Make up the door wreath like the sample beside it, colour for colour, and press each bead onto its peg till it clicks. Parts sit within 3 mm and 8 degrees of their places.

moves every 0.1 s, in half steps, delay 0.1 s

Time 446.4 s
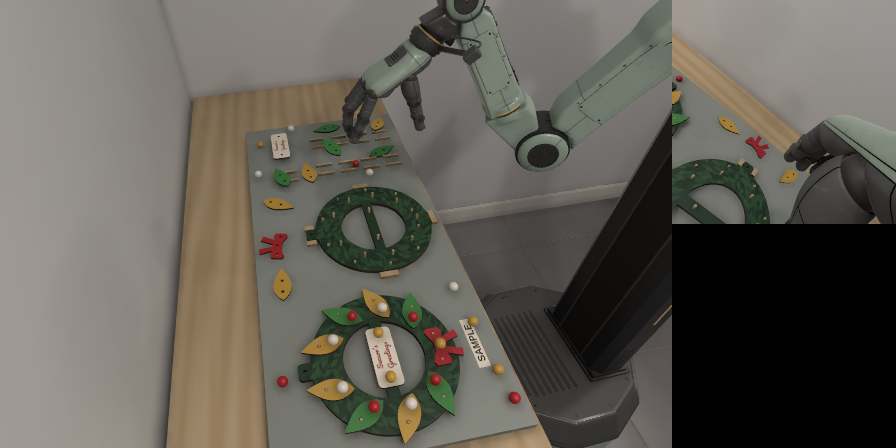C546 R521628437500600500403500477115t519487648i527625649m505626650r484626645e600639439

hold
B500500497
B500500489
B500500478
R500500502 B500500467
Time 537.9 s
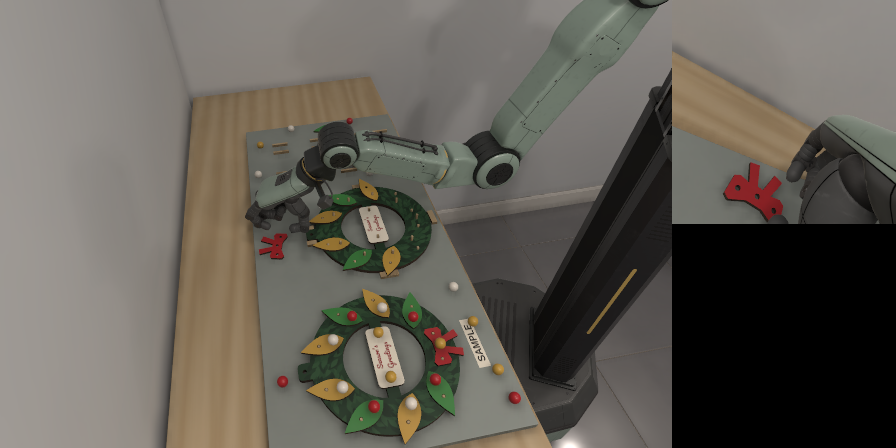C546 R463682420496600501401495511024t522526629i522586631m508552590r486549579e576650438

hold
hold
hold
R489512490t500504500i501496500
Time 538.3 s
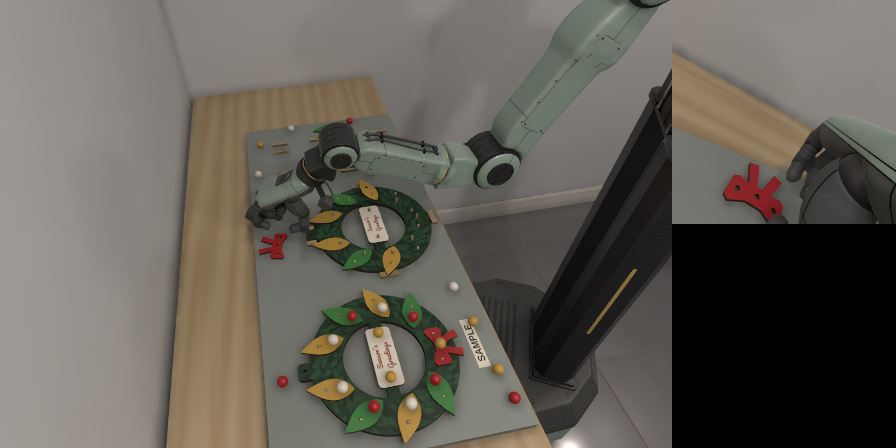C546 R462682420495600501401495511024t522526629i522586631m508552590r486549579e577650438

R481522483t500502499i500498499m500500499
R483528483i500499500m499500500
R490530488i500499500
R495526495t500501499i500497499m500500499r500500499
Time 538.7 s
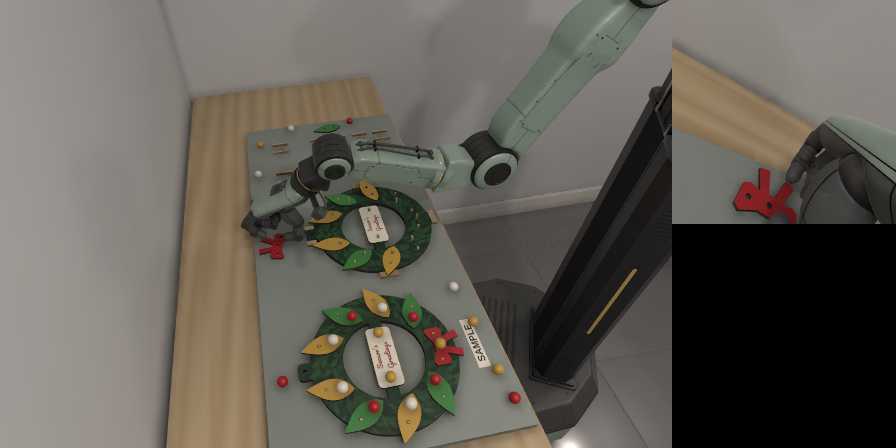C546 R459687417495600501401495511021t522528628i523584630m508552589r486549579e575649437

R500522500t500500501i500499500m501500500r500500501
R502520502t500500501i500499500
R500516500t500503500i500497500m500500498r500500498
R500512500t500501500i500501501m500500501r500499500
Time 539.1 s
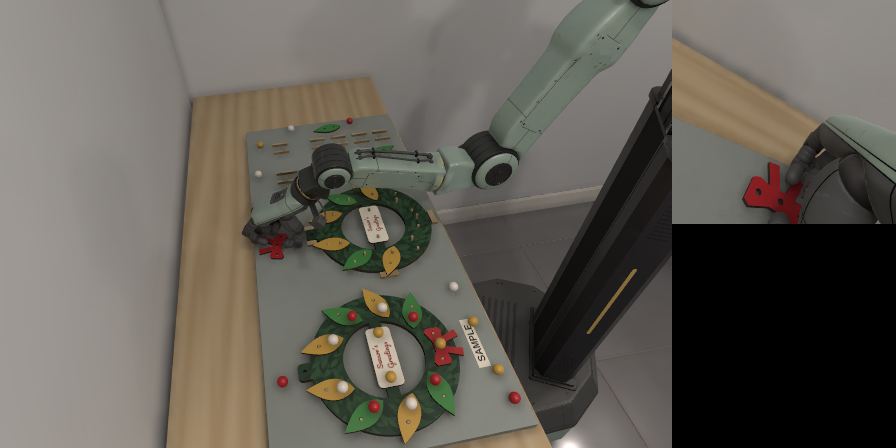C546 R459691416494600501401494511019t522529629i523581629m508552589r486549580e575649437

hold
Rr500500501
hold
Rt500501501i500498500
Rt500504501i500495500
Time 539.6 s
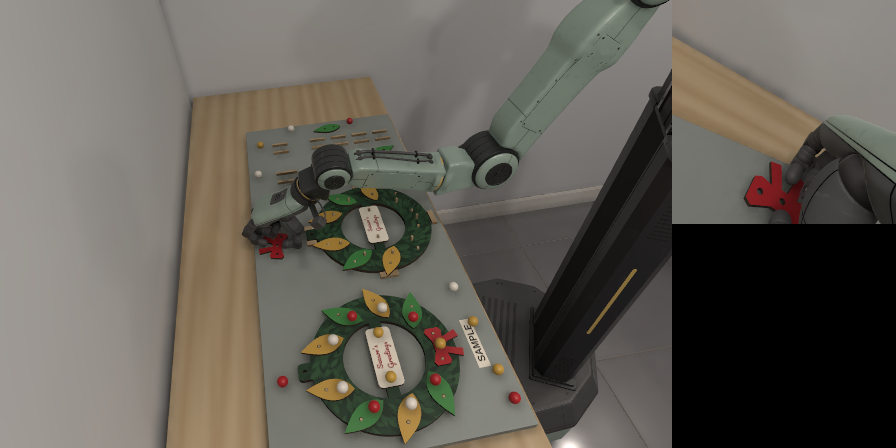C546 R459692416495600500401495511018t522530628i523583630m508552590r486548579e575649437

hold
Rt500504501i501495500
Ri500495500
Ri500495500
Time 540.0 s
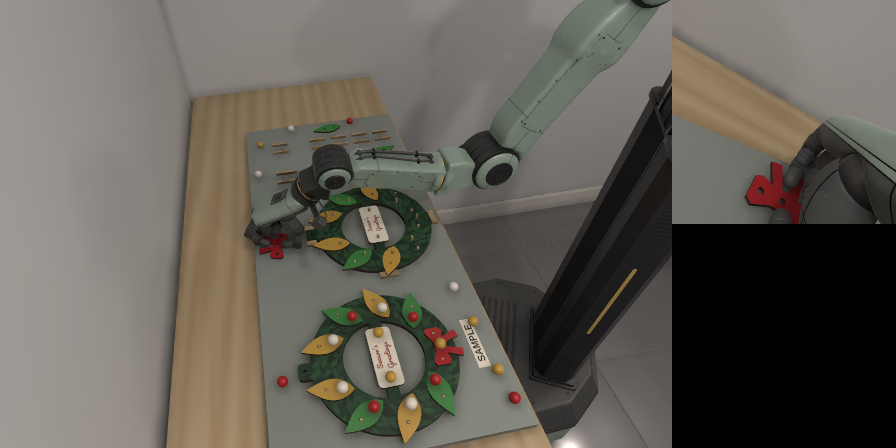C546 R459692416495600500401495511013t522532628i524577630m508552590r486548579e575649437

Rt500504500i500495500
Rt500505500i500495500
Rt500499500i500495500
Ri501494500
Ri501494499
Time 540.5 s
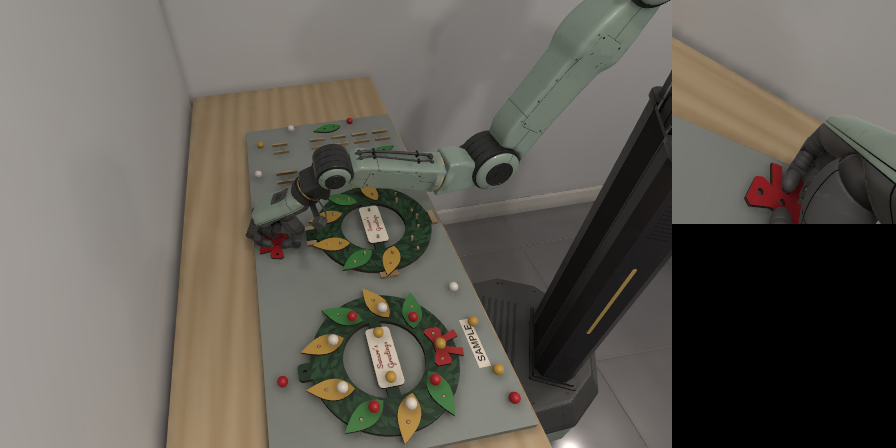C546 R459691416495600500401495511010t522533629i524572631m508552590r486548579e575649437

Ri501494500
hold
Ri501494499
Ri501493499
Rt500503499i500496498m500500499
Rt501505498i501495497m500499496r500500496
Rt500505498
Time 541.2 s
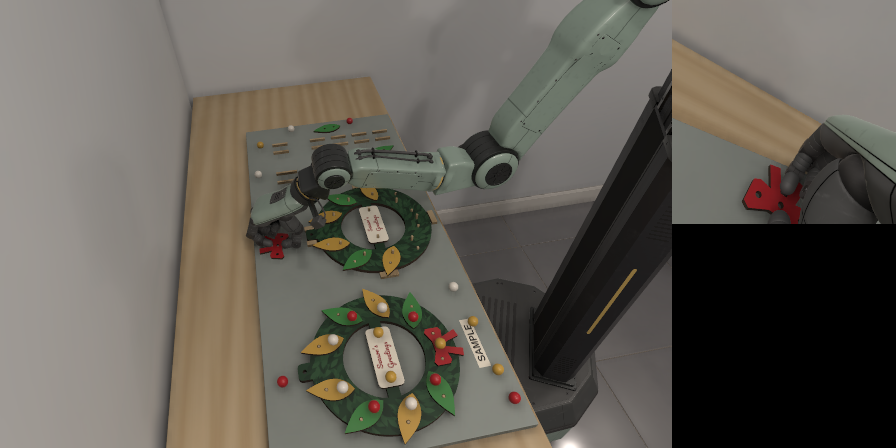C546 R458691416494600500401494511011t522531630i524569632m508552589r486548579e575649437

Rm500500496
Rm500500496r500500497
hold
R500510500m500500496r500501497
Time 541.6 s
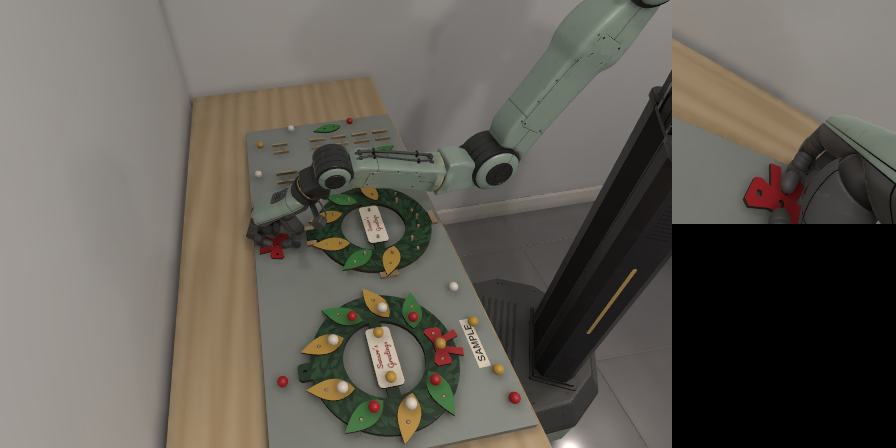C546 R459691416494600500401494511009t522532630i525570632m508552584r486548574e575649437

R500502500m500500496r500501497
R500490500
R500470500500502500500m500501498r500501497
R502454498500506500500
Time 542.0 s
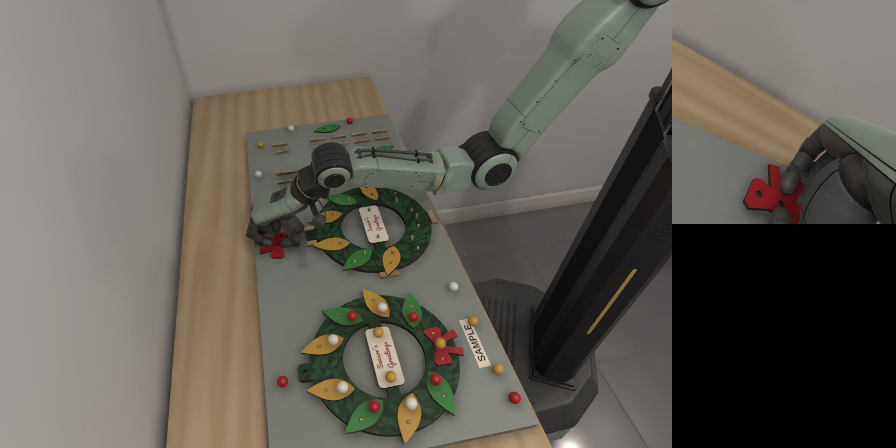C546 R459690416495600501401495511009t522533629i525570632m508552579r486550571e575649437

R507448495500520500500m500502499r500501499
R509454493500534500500m500501499
R512474490500544498500
R512492488502550498500
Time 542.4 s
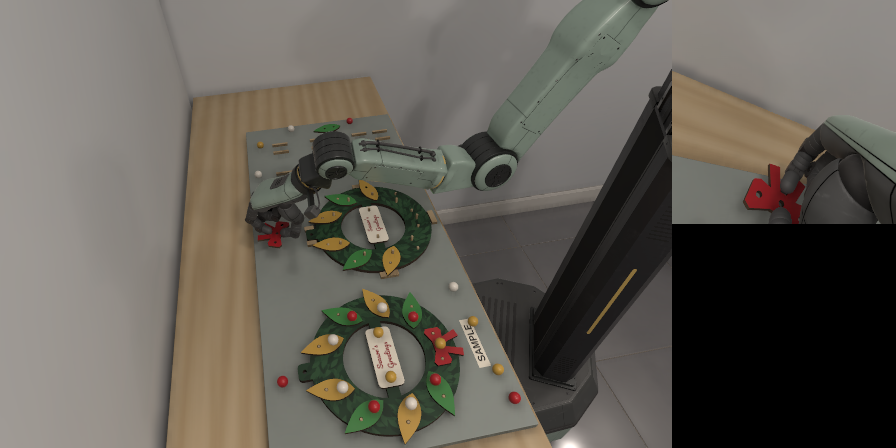C546 R460679415495600501405494529010t522533629i525570632m508554578r486551569e573648434

R514498488502552500500
R516500488500552500500
R514500488500552498500
R514500490502550498500
